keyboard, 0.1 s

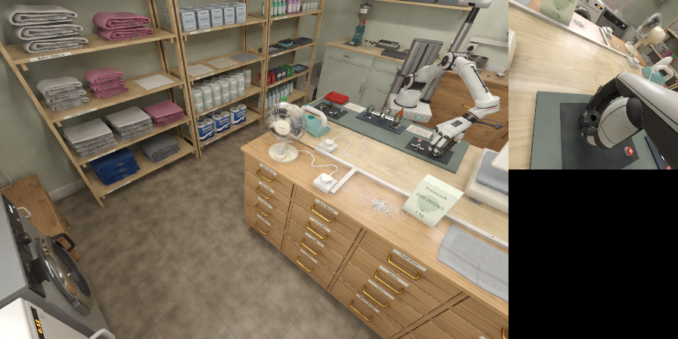R 1049 759 1032, 0 100 0, -98 0 -20, 38, tips 22 36 177, 33 95 178, 9 95 178, -14 61 80, -31 59 72. Base. Camera 1662, 2 66 75, 100 -2 0

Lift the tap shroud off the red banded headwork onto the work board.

> r1 z2 thumb 0 -6 1 index 0 4 1 middle 0 4 1
